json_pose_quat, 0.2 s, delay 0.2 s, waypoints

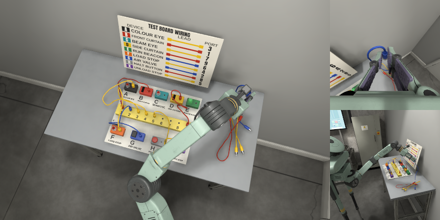R 890 61 1182, 73 -35 -58, -43 -90 0, 13. Base. Camera 437 179 2020, 31 15 -94, 42 -91 -1
{"arm": {"position": [0.890, 0.061, 1.182], "rotation": [0.100, 0.868, -0.195, 0.445], "gripper": 0.013}, "base": [0.000, 0.000, 0.000]}

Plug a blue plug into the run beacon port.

{"arm": {"position": [0.881, 0.079, 1.232], "rotation": [0.100, 0.868, -0.193, 0.447], "gripper": 0.009}}
